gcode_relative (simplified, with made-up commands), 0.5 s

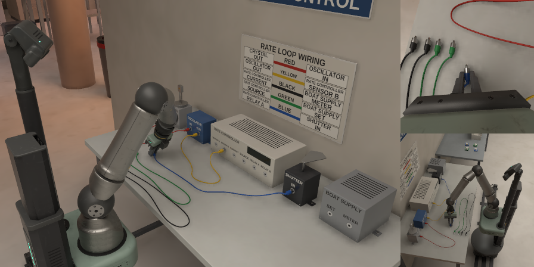R 410 281 19, -11 47 -87, 98 22 0, 12. Base. Camera -281 -996 846, 53 71 -46, 80 -60 0

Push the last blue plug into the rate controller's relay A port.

G91 G1 X20.5 Y-21.1 Z84.3 A0.0 B-0.1 C-9.3 S0.0
